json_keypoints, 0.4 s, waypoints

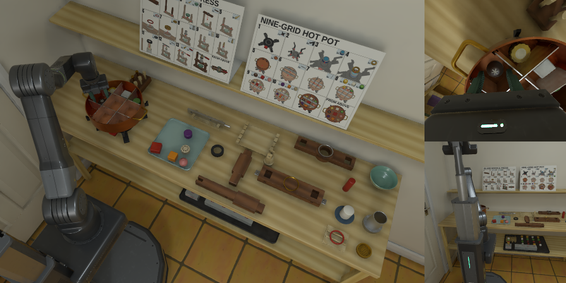R 563 257 142, 0 -1 -100, 70 -71 1, 50. Base. Camera -96 -641 1336, 48 24 -85, 44 -90 0
{"arm": {"points": [562.4, 257.8, 262.1, 538.0, 281.9, 141.9, 587.1, 232.1, 142.3]}, "base": [0.0, 0.0, 0.000]}

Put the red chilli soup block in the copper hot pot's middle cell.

{"arm": {"points": [560.3, 243.3, 334.7, 532.5, 272.6, 214.7, 587.8, 213.5, 214.8]}, "base": [0.0, 0.1, 0.000]}
